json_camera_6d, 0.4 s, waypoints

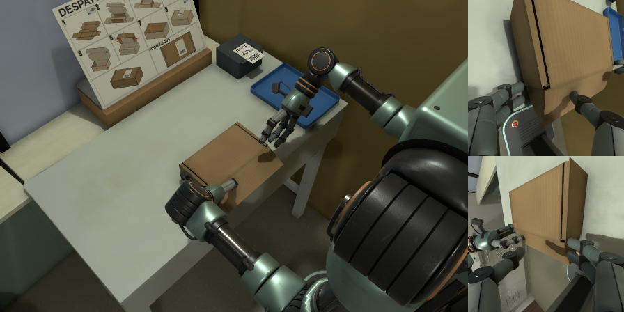R 95 -45 1061, -55 79 26, 45 2 89, 65, tips 0 -41 146, 12 41 147, -12 41 146. L -37 106 1019, 23 5 97, 76 -63 -15, 70, tips 0 45 146, 12 -41 146, -12 -41 146. Base. Camera 926, 3 -60 -80
{"right": {"position": [0.095, -0.045, 1.061], "rotation": [-0.705, -0.610, 0.363, 0.447, 0.015, 0.894], "gripper": 0.065, "thumb": [0.000, -0.041, 0.146], "index": [0.012, 0.041, 0.147], "middle": [-0.012, 0.041, 0.146]}, "left": {"position": [-0.037, 0.106, 1.019], "rotation": [-0.605, -0.775, 0.182, 0.763, -0.630, -0.146], "gripper": 0.070, "thumb": [0.000, 0.045, 0.146], "index": [0.012, -0.041, 0.146], "middle": [-0.012, -0.041, 0.146]}, "base": [0.000, 0.000, 0.000]}

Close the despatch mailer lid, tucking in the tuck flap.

{"right": {"position": [0.029, -0.046, 1.029], "rotation": [-0.708, -0.587, 0.393, 0.353, 0.189, 0.917], "gripper": 0.065, "thumb": [0.000, -0.042, 0.145], "index": [0.012, 0.040, 0.147], "middle": [-0.012, 0.040, 0.146]}, "left": {"position": [-0.051, 0.112, 1.014], "rotation": [-0.423, -0.906, 0.001, 0.900, -0.420, -0.116], "gripper": 0.054, "thumb": [0.000, 0.038, 0.145], "index": [0.012, -0.040, 0.147], "middle": [-0.012, -0.040, 0.146]}, "base": [0.000, 0.000, 0.000]}
